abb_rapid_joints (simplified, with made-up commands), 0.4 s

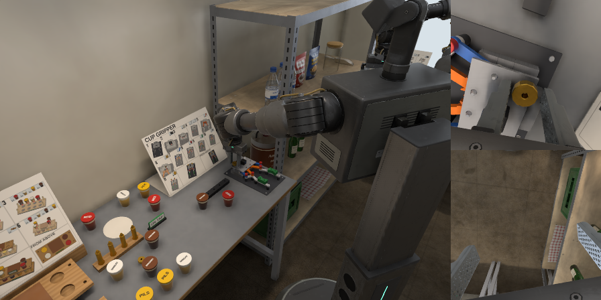R joints 141 44 -121 131 -72 31 -150, 399 -301 477, 0 0 -100, 63 78 0, 110. L joints 61 20 -74 47 -74 -23 56, 599 265 66, 0 0 -100, 80 60 0, 34. Torso joints 897. Base. Camera -587 713 983, 79 -27 -55, -33 -95 -1
T_ROB_R: MoveAbsJ [140.9,43.9,-121.4,130.8,-72.3,30.6,-149.6], v10, fine, tool0;
T_ROB_R: g_MoveTo 110.0;
T_ROB_L: MoveAbsJ [61.3,20.4,-73.7,47.0,-74.3,-22.7,56.3], v10, fine, tool0;
T_ROB_L: g_MoveTo 34.0;
Set_torso [896.8];
Set_base [0.0,0.0,0.0];

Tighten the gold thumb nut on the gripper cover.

T_ROB_L: MoveAbsJ [57.8,19.4,-61.3,44.5,-77.3,-31.8,99.9], v150, fine, tool0;
Set_base [0.1,0.0,0.0];
